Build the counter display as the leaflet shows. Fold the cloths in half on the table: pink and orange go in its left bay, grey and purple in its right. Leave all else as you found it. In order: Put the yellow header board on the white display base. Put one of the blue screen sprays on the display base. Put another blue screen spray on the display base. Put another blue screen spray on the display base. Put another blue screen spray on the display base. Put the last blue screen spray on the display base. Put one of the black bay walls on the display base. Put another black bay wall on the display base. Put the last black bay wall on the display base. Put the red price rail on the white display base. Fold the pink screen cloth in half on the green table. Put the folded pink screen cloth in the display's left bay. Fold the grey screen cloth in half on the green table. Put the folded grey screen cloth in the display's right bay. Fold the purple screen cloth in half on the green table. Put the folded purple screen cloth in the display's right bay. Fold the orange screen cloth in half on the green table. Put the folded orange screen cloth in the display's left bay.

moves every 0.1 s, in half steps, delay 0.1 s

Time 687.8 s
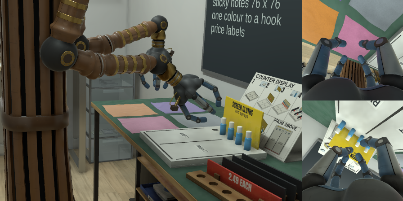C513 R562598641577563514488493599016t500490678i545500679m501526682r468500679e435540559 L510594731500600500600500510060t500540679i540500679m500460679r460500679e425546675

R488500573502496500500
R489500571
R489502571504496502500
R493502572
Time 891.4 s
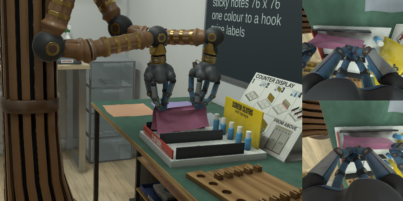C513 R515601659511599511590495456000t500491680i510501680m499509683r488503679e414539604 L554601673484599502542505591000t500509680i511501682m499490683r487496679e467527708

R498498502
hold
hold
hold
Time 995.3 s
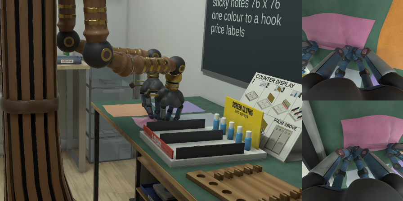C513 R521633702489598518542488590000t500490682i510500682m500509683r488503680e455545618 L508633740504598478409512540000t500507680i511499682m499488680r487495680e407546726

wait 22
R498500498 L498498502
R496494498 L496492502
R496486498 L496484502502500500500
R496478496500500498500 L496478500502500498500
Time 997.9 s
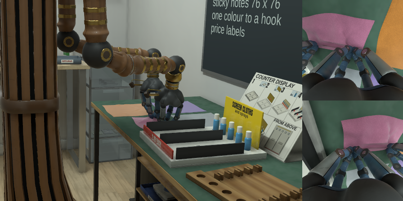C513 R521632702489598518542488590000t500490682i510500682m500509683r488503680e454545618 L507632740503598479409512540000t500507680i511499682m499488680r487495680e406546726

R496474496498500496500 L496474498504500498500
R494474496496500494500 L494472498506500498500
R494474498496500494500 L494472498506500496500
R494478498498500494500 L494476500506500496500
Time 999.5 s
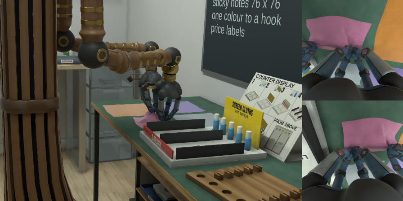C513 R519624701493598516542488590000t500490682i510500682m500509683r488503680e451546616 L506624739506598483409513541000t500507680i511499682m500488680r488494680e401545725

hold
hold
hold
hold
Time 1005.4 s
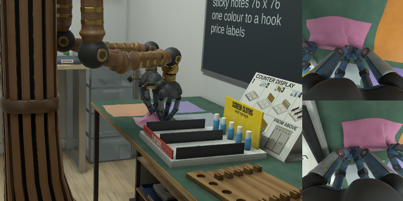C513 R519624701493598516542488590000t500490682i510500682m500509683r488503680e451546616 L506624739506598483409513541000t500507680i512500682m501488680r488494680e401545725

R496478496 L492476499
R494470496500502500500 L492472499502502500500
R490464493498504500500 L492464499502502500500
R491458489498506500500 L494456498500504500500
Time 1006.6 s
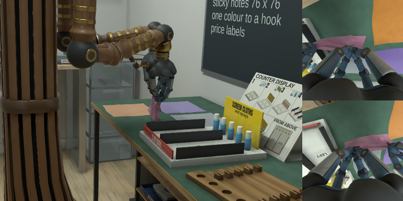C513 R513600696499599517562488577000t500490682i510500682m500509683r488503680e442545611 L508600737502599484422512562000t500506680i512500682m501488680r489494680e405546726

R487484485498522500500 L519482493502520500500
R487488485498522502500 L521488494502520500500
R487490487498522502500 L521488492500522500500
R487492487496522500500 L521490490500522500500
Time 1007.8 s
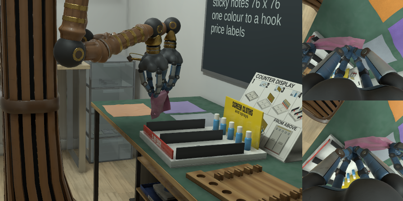C513 R507594689505599514592489539000t500491682i510500682m500509683r488503680e432544606 L522594728494599486460511591000t500506680i512500682m501488680r489494680e423545727

R493496491498520500500 L525494484502520498500
R491498491498520502500 L523496482502520498500
R491498491498522502500 L523496482500522498500
R490498493498522500500 L523496482500522498500
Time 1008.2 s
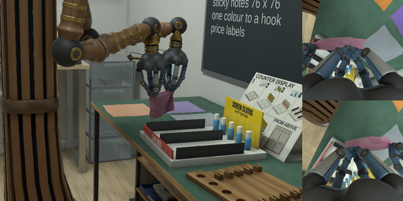C513 R506594688507599513597490523000t500491682i510500682m500509683r488503680e430543605 L527594723492599488476510597000t500506679i512500682m501488680r489494680e429543727

R490500495498522500500 L523496482502520498500
R492500495498522502500 L522496480502520498500
R492500495500520502500 L522496480500522498500
R492500495500520502500 L524496480500522498500
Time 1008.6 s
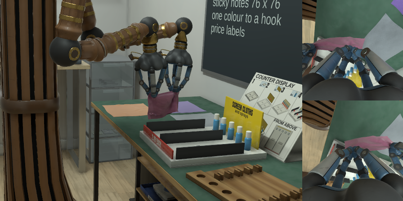C513 R505594687509599511599490507000t500491682i510500682m500509683r488503680e428543605 L531594719490599489492510599000t500506679i512500682m501488680r489493680e435542726

R492500497498522500500 L522498480500520498500
R494500498498522500500 L522496480502520498500
R494500500498522502500 L522496478502522498500
R494500500500522502500 L522498478500522498500
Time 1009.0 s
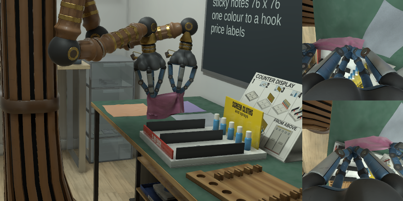C513 R505594687511599509599490491000t500491682i510500682m500509683r488504680e427543606 L536594714489599492508509599000t500506679i512500682m502488680r489493680e440541726

R496500500500522502500 L522498478500520498500
R496502502498520502500 L520498477500520498500
R496502502498520502500 L520498477500522496500
R498502502500522500500 L520498477500522496500
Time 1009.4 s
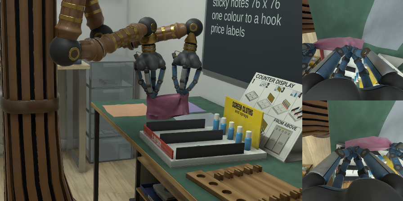C513 R505594687511599506596491475000t500491682i510500682m500509683r488504680e428543607 L540594709488599493524510597000t500506679i512500682m502489680r489493680e445539725

R498500502500520500500 L518500477500520498500
R500500502500516500500t500525484i467500477m500465478r530497480 L513500481500516498500t500480487i467500477m497524483r528508481
R500502502500512500500t500519489i475500484m500473485r522497487 L509500485500512498500t500486492i475500485m497516490r520508488
R500502502500510502500t500515491i480500488m500479488r517497490 L507500486500510498500t500489494i479499488m497513493r516508491
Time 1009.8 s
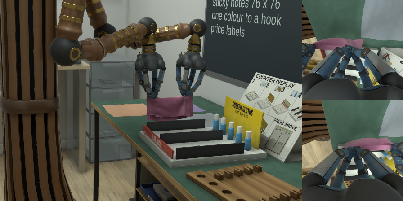C513 R505595688512599505592491461000t500491682i510500682m500509683r488503680e428543608 L544595704488599495538509592000t500506680i512501682m503492678r489492680e450537724

R500500502500508500500 L505500488500508500500
R498500502500506500500t500516491m500479489 L503498492500506500500t500488493i478499487
L500498496
R498498500
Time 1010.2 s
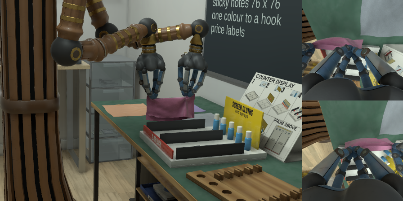C513 R506595688512599504590491457000t500490682i511500682m500509683r488503680e429543609 L545595702488599496542509590000t500507680i513501683m503492678r489493680e451537724

hold
hold
hold
hold
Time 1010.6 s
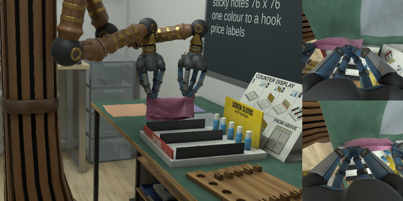C513 R506595688512599504590491457000t500490682i511499682m500509683r488503680e429543609 L545595702488599496542509590000t500507680i513501683m503492678r489493680e451537724

hold
hold
hold
hold
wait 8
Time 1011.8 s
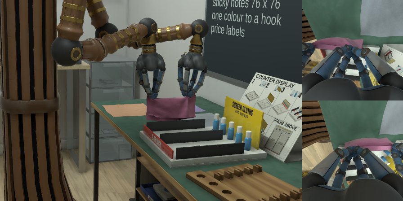C513 R506595688512599504590491457000t500490682i511499682m500509683r488503680e429543609 L545595702488599496542509590000t500507680i513501683m503493678r489493680e451537723

hold
hold
hold
hold
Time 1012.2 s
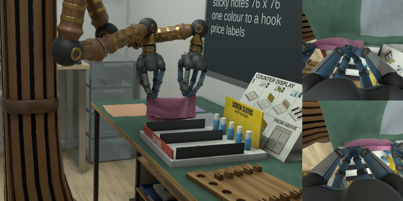C513 R506595688512599504590491457000t500490682i511499682m500509683r488503680e429543609 L545595702488599496542509590000t500507680i513501683m503493678r489493680e451537724

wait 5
R498502498 L500502498
R500506494 L500506494
R501510490 L501508490
R501514488 L503512488
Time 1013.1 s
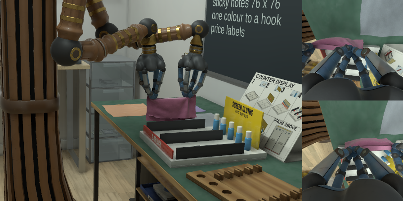C513 R506596687511599504590491457000t500490682i511499682m500509683r488503680e428543609 L545596701488599496542509590000t500507680i513501683m503493678r489493680e452537723

R503516484498502500500 L503516484498500498500
R505518480 L505518480
R508518475496500498500 L508518475498500498500
R510516469 L510516471496500498500
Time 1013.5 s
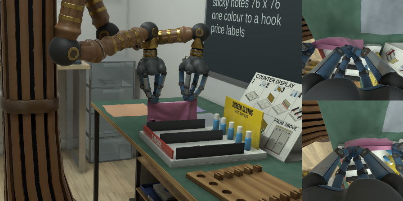C513 R507600684511599503590491456000t500490682i511499682m500509683r488503680e427543608 L547599698489599495542509590000t500507680i513501683m503493678r489493680e452536722

R511512465494500498500t500518490i476501486m500476486r520497488 L513512467494500498500
R511510465492500497500t500516491i479501488m500479488r518497490 L513508465494500498500t500487492i476499486m497514491r518507489
R511510465492500497500 L513508465492500495500t500485491i473499484m497517489r521507487
R511510467492500497500 L511510467492500495500t500483490i470499482m497520487r524507485
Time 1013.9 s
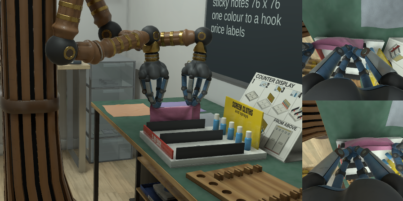C513 R510603676513599499589488457000t500490682i511499682m500509683r488503680e424542607 L550603690490599492543512590000t500507680i513501683m503493678r489493680e455535721

R511512467492500495500 L511510467492500495500t500481488i467498479m497522485r527507483
R513514467492500495500t500518490i476501486m500476486r520497488 L511512467492500495500t500479486i465498476m497525482r529507480
R510514469492500497500t500517490i478501487m500478487r519497489 L510514469492500495500t500477485i462498474m497527480r532507478
R510514469492500497500t500516491i479501488m500479489r517497490 L512514469492500495500
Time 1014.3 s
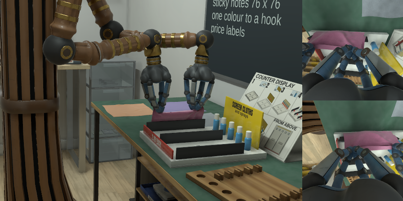C513 R513606668515599494589484458000t500490682i511499682m500509683r488503680e423542605 L552606682492599486543516589000t500507680i512502683m503493678r489493680e457534719

R511516467492500497500 L510516469490500497500
R510518469492500497500 L510516469490500497500r531507478
R508516469490500495500 L510516469490500495500
R509516467490500495500 L510514469490500493500e505496486
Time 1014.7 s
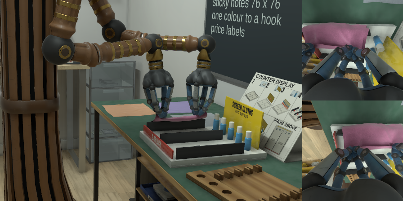C513 R516610661517598488589480459000t500490682i511499682m500509683r488503680e422542605 L555610675493598480544521588000t500507680i512502683m503493678r489493680e460533718

R510516469490500495500t500518490i476501486m500476486r520497488 L510514471488500493500e505498486
R510514469488500495500t500517490i478501487m500478487r519497489 L510514469488500495500t500479487i466498477m497524483r528507481
R510516469488500495500t500519489i475501485m500474485r522497487 L510516469488498495500t500482489i469498480m497521486r525507484
R510516469488500495500t500518490i477501487m499477487r520497489 L510516471488498495500t500484490i472498482m497518488r522507486
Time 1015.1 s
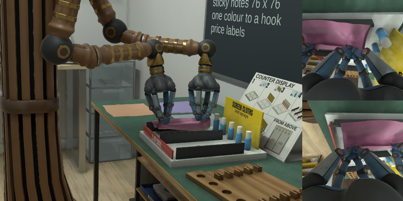C513 R518613653520596481588474461000t500490682i511499682m501509683r488503680e422542604 L558613667496596472544526586000t500507680i512502683m503493678r489493680e461532715

R510518469488500495500t500517490i478501487r519497489 L510516471488500495500t500482489i469498480m497521486r525507484
R510518473490500495500t500519489i475501485m500474485r522497487 L510516473490500493500t500480487i466498478m497523484r527507482
R506518476492500497500t500517490i478500487m499477487r519497489 L508518477492500495500t500478485i463498475m497526481r530507479
R503520484494500498500t500519489i475501485m499474485r522497487 L503520484494500498500t500477485i462498474m497527481r531507478
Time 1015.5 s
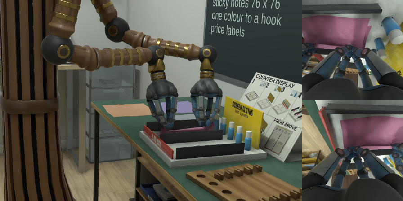C513 R521618646523594473588468464000t500490682i511499682m501509683r488503680e422542604 L561617660499594465545532583000t500507680i513502683m503493678r489493680e463530714

R503520490t500518490i477501486m499476486r520497488 L501518490
R498518496t500517490i478501487m499477487r519497489 L500518496t500479487i466498477m497524483r528507481
R498512500t500516491i479501488m499479488r517497490 L500514500t500485491i474498484m497516490r520507488
R498510500 L498508502t500488493i478498488m497512493r516507491
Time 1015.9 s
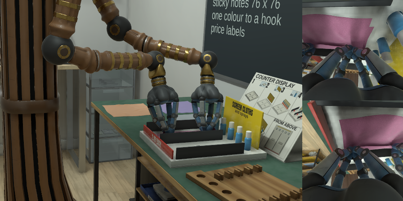C513 R522622643523593470587466464000t500490682i511499682m501509683r488503680e422542604 L562622657500593462545534582000t500507680i512502683m503493678r489493680e466529712

hold
hold
hold
hold
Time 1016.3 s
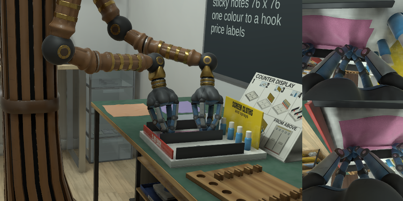C513 R523624643524593470587466464000t500490682i511500682m501509683r488503680e422542604 L562624657500593462545534583000t500507680i513502683m503493678r489493680e466528712

hold
hold
R496498504 L498498504
hold
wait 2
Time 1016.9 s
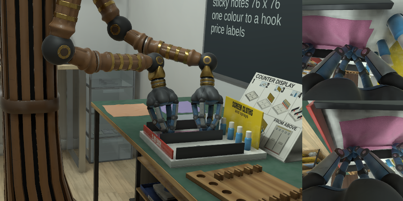C513 R522624644524593471587466464000t500490682i511500682m501509683r488503680e422542604 L562624658500593462545534583000t500507680i513502683m503493678r489493680e466529712

R498492500502502500500 L498490500502500500500
R498484498504502502500 L498482500504500500500
R498476498504500502500 L498476498506500500500
R498468498506500502500 L498470498506500502500
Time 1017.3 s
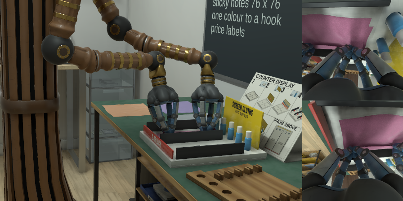C513 R522621643522593472587468463000t500490682i511500682m501509683r488504680e422542604 L562621657500593464545532583000t500507680i513502683m503493678r489493680e465529712

R498460498510500503500 L500460498508500503500t500485491i474498484m497515490r519507488
R500454496512500505500 L500452498512500505500t500483490i471498482m497518488r522507486
R500446496514500505500t500517490i478500487m499477487r519496489 L498444496514500507500t500481489i468498480m497521486r525507484
R500440496516500505500 L500438494516500507500t500479487i466498477m497523484r528507481
